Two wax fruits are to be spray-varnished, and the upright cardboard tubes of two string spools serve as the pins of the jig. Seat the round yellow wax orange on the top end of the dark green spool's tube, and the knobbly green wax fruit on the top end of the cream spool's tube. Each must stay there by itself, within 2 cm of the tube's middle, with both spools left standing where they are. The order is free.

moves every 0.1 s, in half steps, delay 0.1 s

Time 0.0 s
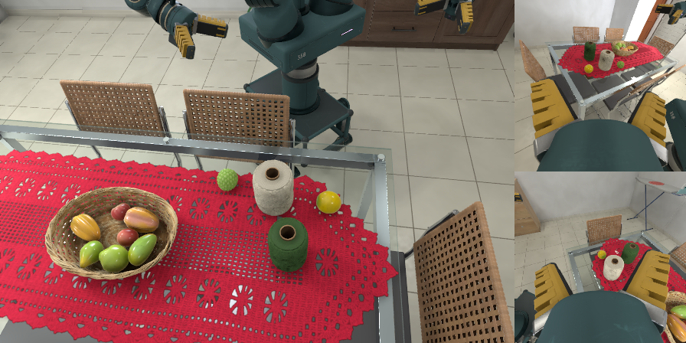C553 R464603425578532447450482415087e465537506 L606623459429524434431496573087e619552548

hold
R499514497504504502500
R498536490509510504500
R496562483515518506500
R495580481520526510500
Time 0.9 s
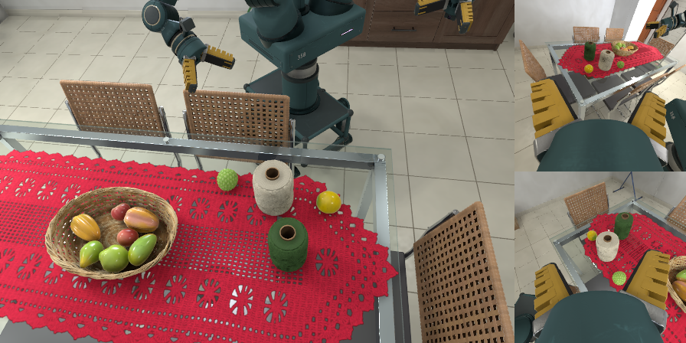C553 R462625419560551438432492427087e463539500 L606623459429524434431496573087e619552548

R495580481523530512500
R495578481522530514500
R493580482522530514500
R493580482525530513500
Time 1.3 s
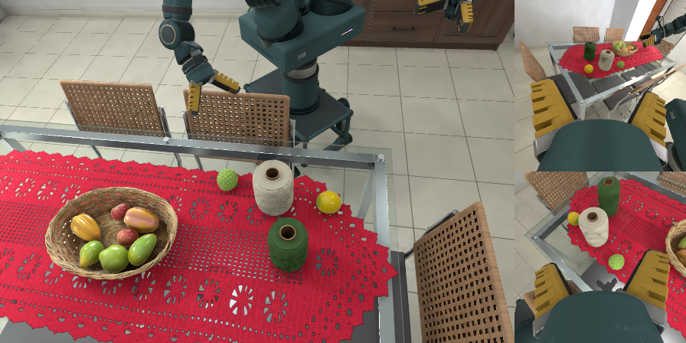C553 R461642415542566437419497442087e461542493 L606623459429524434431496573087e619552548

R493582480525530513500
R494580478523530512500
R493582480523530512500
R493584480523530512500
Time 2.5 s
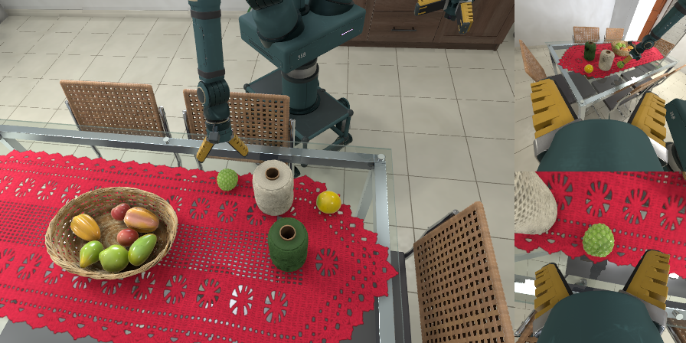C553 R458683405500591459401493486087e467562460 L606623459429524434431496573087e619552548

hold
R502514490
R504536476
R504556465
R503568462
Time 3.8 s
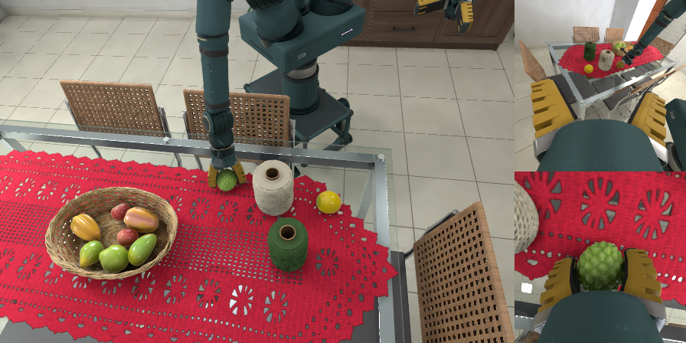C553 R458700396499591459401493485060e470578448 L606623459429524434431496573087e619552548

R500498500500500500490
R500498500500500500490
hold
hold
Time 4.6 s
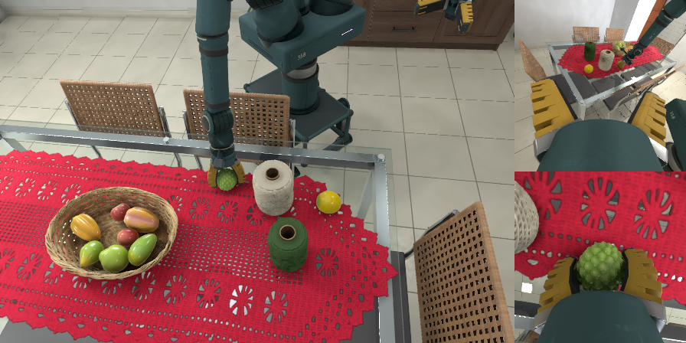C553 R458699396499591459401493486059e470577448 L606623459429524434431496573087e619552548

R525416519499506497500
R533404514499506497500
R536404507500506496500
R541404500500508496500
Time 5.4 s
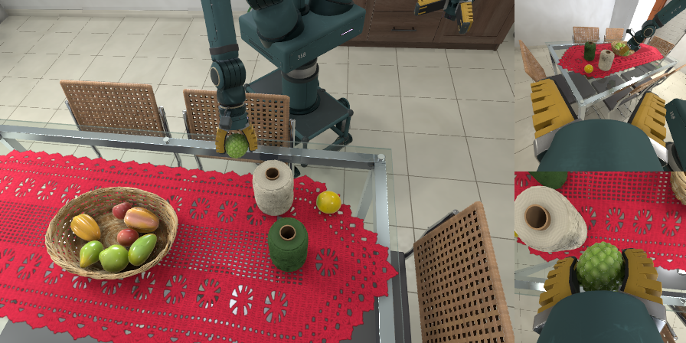C553 R472663398500590457400498495059e468552471 L606623460429524434431496573087e619552548

R571476460499506497500
R560494467499506497500e538506477
R540498478
R522498490
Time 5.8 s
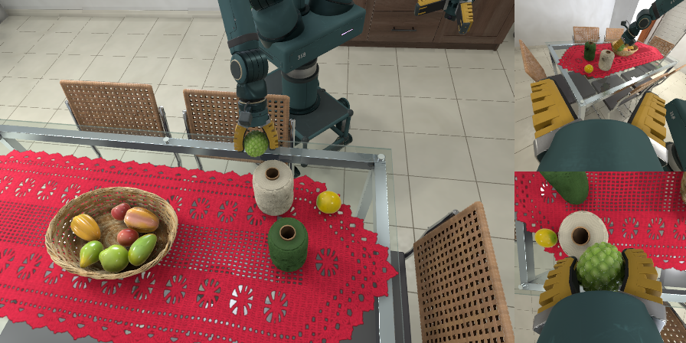C553 R486656391500590457400500500059e474551470 L606623459429524434431496573087e619552548

hold
hold
hold
hold
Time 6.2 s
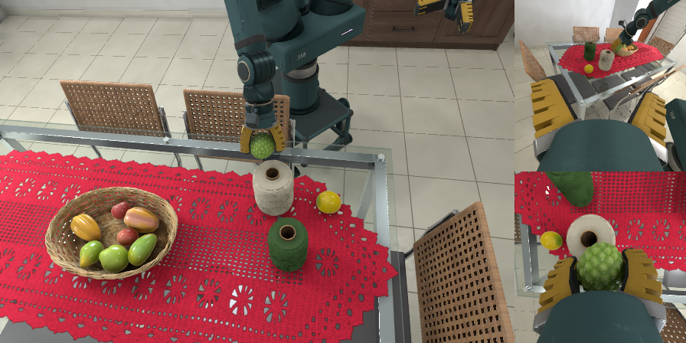C553 R488656390500590457400500500059e476552468 L606623459429524434431496573087e619552548

R508502482
R516504461
R524512449
R523518451
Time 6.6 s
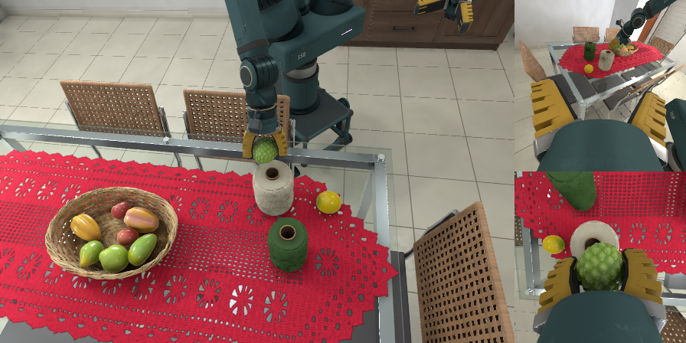C553 R490657385500590457400500500058e476554466 L606623459429524434431496573087e619552548

R517522466500500500500
R508524482
R502522494
R501518498500500500525
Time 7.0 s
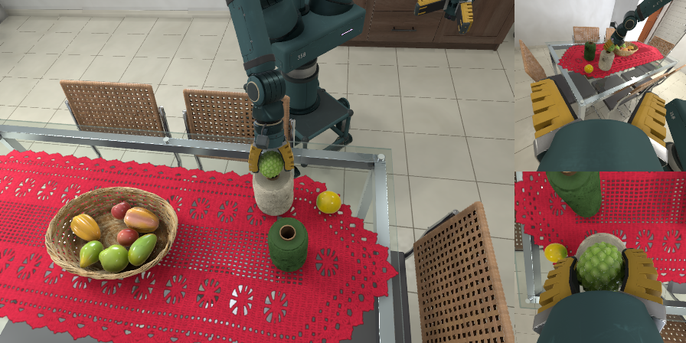C553 R493662378500590457400500500058e478559459 L606623459429524434431496573087e619552548

hold
R500504500
hold
hold
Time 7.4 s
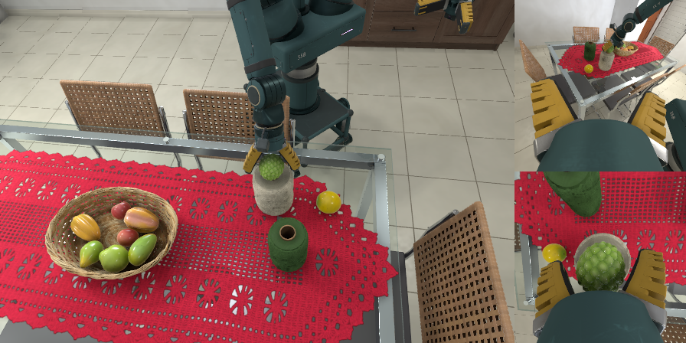C553 R493664378500590457400500500086e479561458 L606623459429524434431496573087e619552548

hold
hold
hold
R502480510
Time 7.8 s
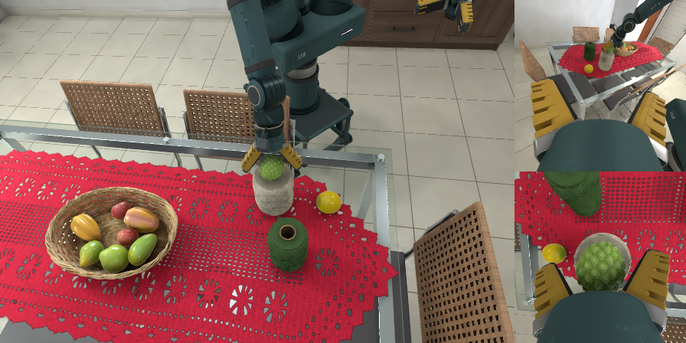C553 R493664378500590457400500500087e479561458 L606623459429524434431496573087e619552548

R508460523
R522438535
R541434541
R567450537
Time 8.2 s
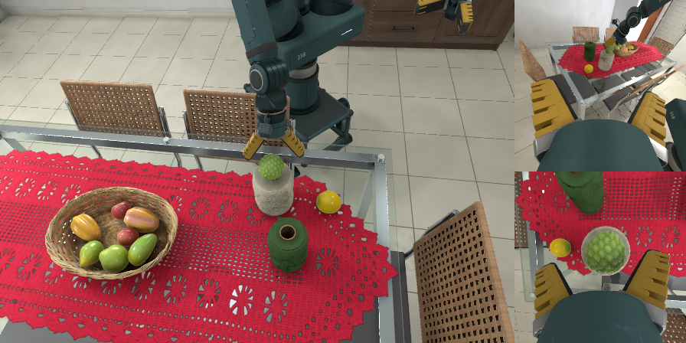C553 R496655383500590457400500500087e479555463 L606623460429524434431496573087e619552548

R587476530500500500500
R595508516
R600530505498500499500
R593550496e579526466
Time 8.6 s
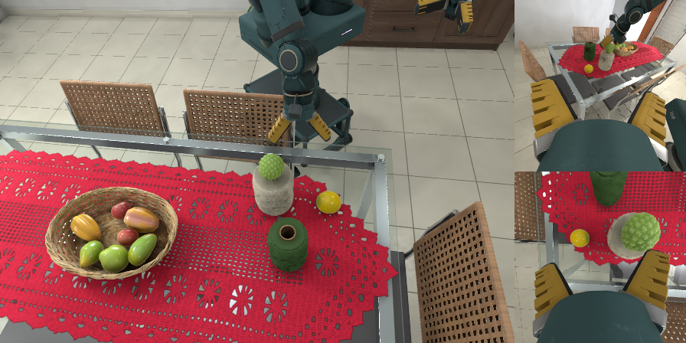C553 R514651389500590457400500500087e485551467 L606623460429524434431496573087e619552548

R584564490
R566576482500502500500
R549586477
R528590475
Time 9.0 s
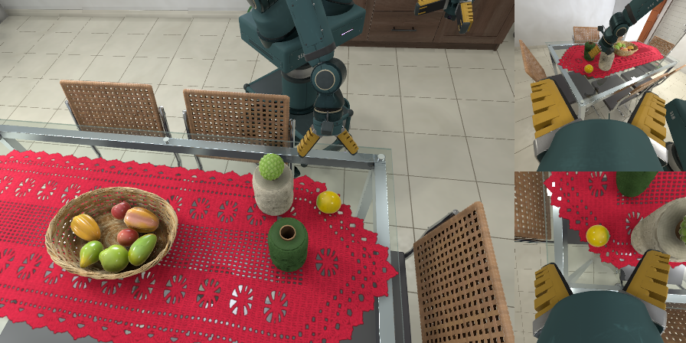C553 R530665386499590456400500501087e501558459 L606623460429524434431496572087e619552548

R508584475498500499500
R496566479
R492546484
R493522491
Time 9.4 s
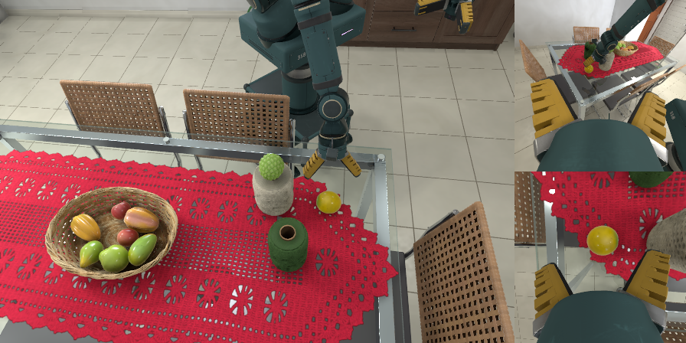C553 R532681381500590456400500501087e512570451 L606623459429524434431496572087e619552548

hold
hold
R500500500
R499504497
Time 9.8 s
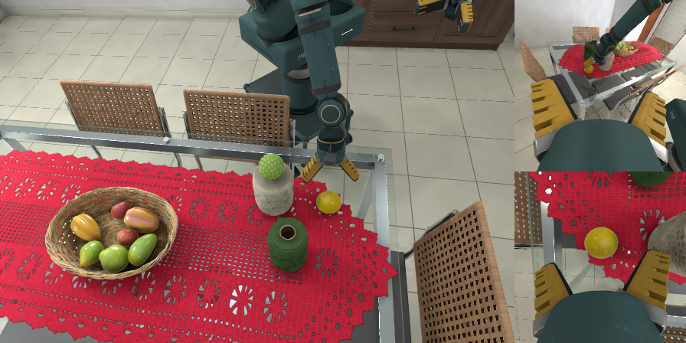C553 R531683380500590456400500501087e512572450 L606623460429524434431496573087e619552548

R499524487
R499546476499500502500
R498564469
R497566466
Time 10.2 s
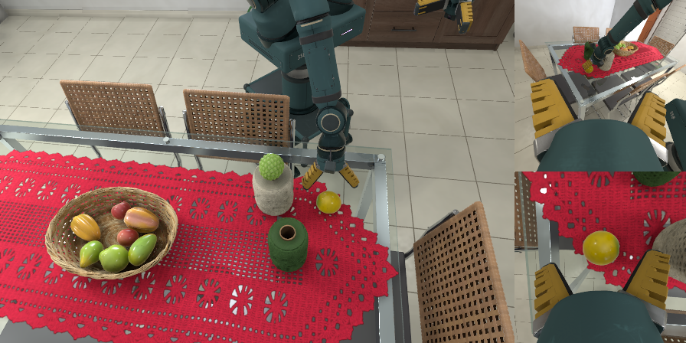C553 R531689377499590456400500501087e514577448 L606623460429524434431496573087e619552548

R498554473
R500536480498502499460
R500518489498502499460
R500508496500500500460
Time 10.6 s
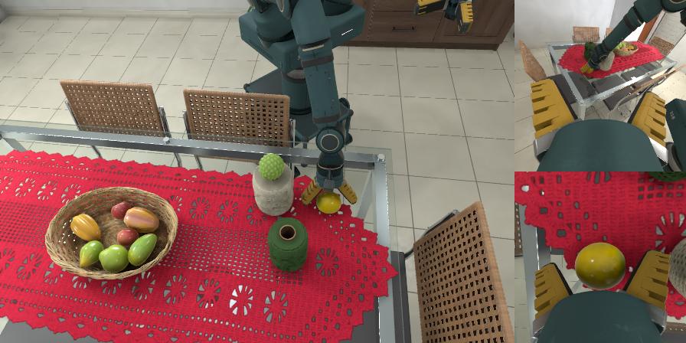C553 R531699372499589455400500502087e515588442 L606623459429524434431496573087e619552548

hold
R500500500
R502498501500500500460
R502498501500500500490
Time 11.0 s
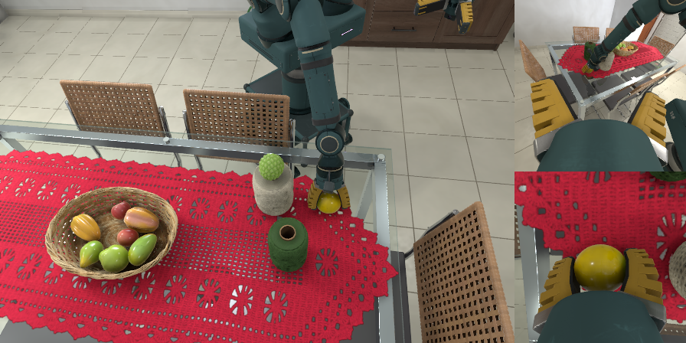C553 R531700372499590455400500502061e515589442 L606623459429524434431496573087e619552548

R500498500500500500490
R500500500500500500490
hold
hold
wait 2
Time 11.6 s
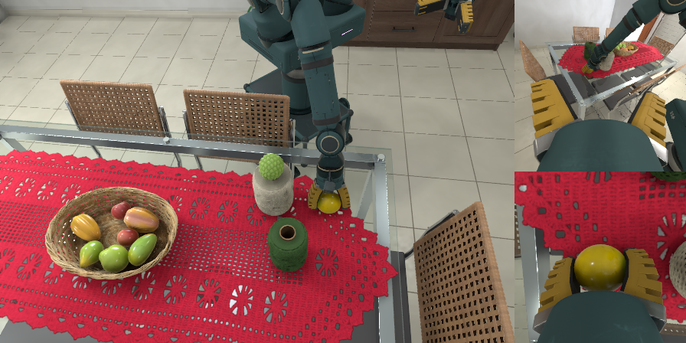C553 R531700372499590455400500502061e515589442 L606623459429524434431496573087e619552548

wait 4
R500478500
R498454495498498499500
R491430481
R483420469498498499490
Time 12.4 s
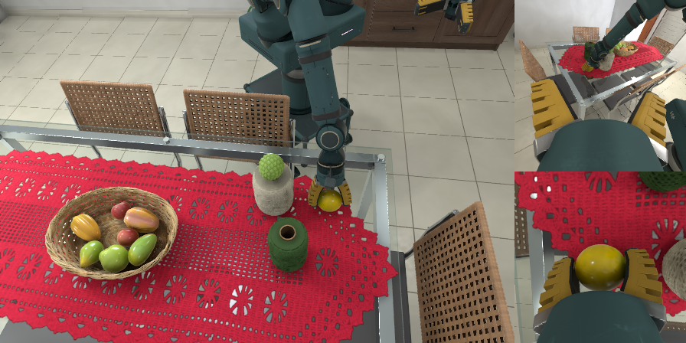C553 R531694371499589455400500501065e513586443 L606623459429524434431496573087e619552548

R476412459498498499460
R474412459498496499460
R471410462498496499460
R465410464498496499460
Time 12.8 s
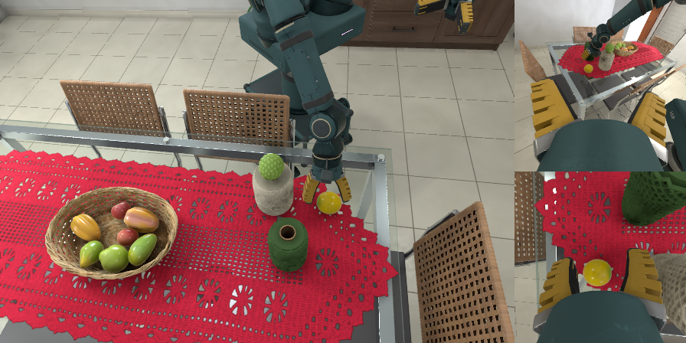C553 R526676363501588453400500499058e499579444 L606623460429524434431496573087e619552548

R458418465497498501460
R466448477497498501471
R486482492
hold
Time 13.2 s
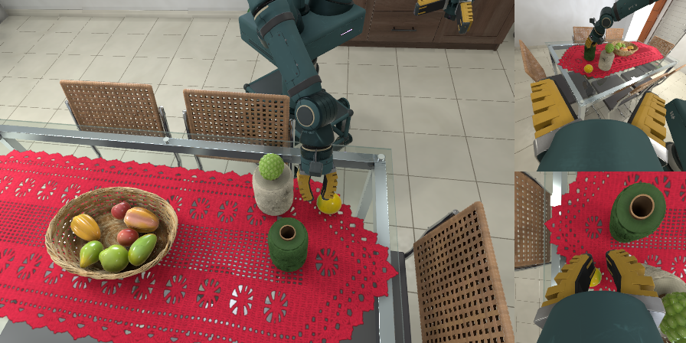C553 R519662358501588452400500497008e489574446 L606623460429524434431496573087e619552548

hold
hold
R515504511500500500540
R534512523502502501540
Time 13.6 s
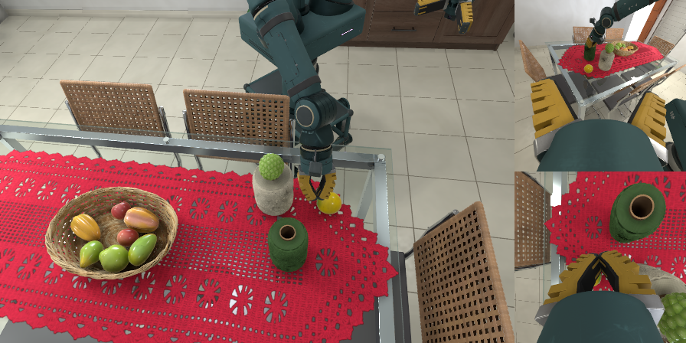C553 R519662358501588452400500497000e489574446 L606623460429524434431496573087e619552548

R554520538502502501540
R562530548503502499540
R552544561503504499540
R536556569504504500540
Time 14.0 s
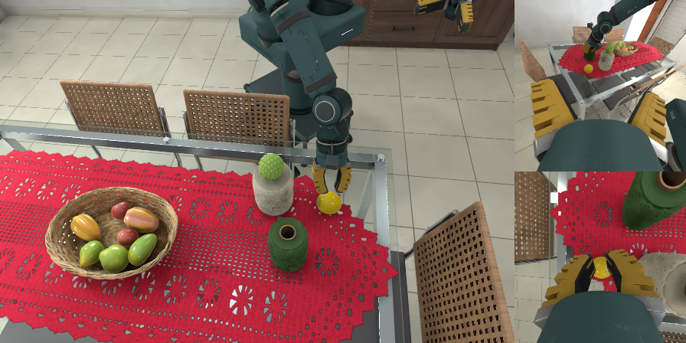C553 R530667366501588453400500499032e496573447 L606623459429524434431496573087e619552548

R511558567504504502540
R497558559502502501529
R491550537502502501500
R493538517
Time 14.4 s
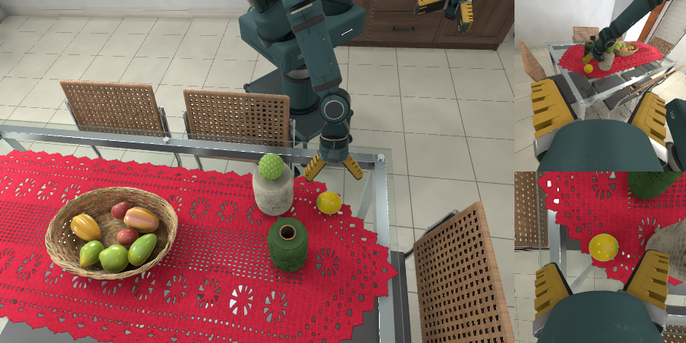C553 R532679379499589455400500501087e506571449 L606623460429524434431496573087e619552548

R495522502
R497508501
hold
hold
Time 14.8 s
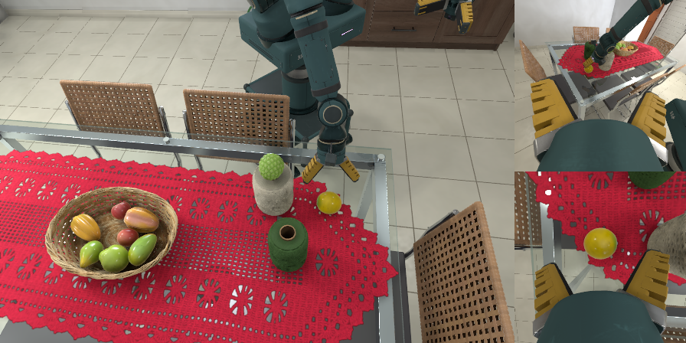C553 R531683380499590455400500502087e509573449 L606623459429524434431496573087e619552548

R501524487
R500550474501500498500
R499568467
R499566467
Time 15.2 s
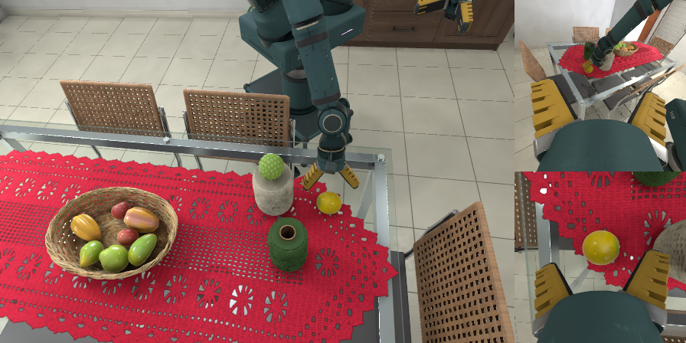C553 R531690377499590456400500502087e509577446 L606623459429524434431496573087e619552548

R500552474
R500536480498500499460
R500518489498500499460
R500506496500500500460
